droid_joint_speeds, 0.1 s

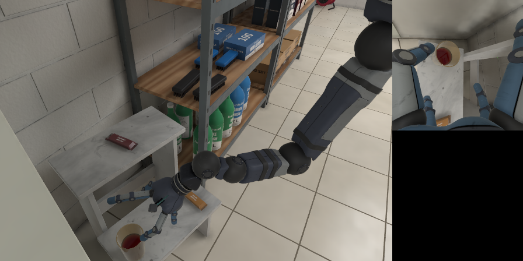R joints 39 18 91 16 -63 81, 413 -398 417, 46 -53 -71, -74 -67 2, 117, tips 0 -67 147, 114 0 129, 0 66 146, -110 0 133. Torso joints 11. Base. Camera 685 -68 1087, -65 -38 -66, -52 86 1

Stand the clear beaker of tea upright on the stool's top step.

[0.14, -0.01, -0.29, -0.68, 0.22, 0.33, 0.21, 0.000, 0.000, 0.000, 0.000, 0.000, 0.000, 0.000, 0.000, 0.000, -0.012, 0.000, -0.019, 0.000, 0.000, 0.000, 0.00]
